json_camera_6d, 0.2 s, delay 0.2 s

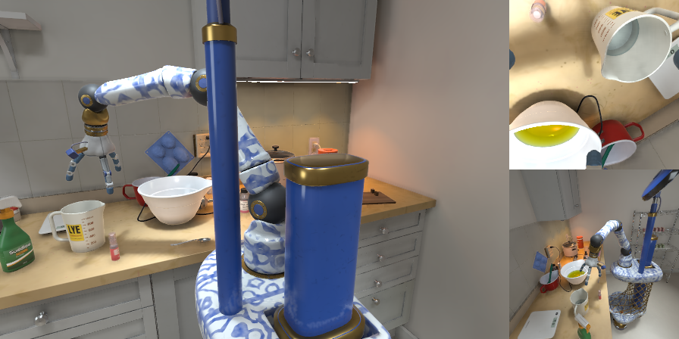R -486 26 869, -18 89 43, -69 -42 58, 142, tips 0 -82 146, 71 41 147, -71 41 146. Base. Camera 497, -1 -97 -25
{"arm": {"position": [-0.486, 0.026, 0.869], "rotation": [-0.698, 0.195, -0.689, -0.694, -0.422, 0.584], "gripper": 0.142, "thumb": [0.000, -0.082, 0.146], "index": [0.071, 0.041, 0.147], "middle": [-0.071, 0.041, 0.146]}, "base": [0.000, 0.000, 0.000]}

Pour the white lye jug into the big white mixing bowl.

{"arm": {"position": [-0.507, 0.028, 0.861], "rotation": [-0.786, 0.150, -0.600, -0.591, -0.468, 0.657], "gripper": 0.142, "thumb": [0.000, -0.082, 0.146], "index": [0.071, 0.041, 0.146], "middle": [-0.071, 0.041, 0.146]}, "base": [0.000, 0.000, 0.000]}
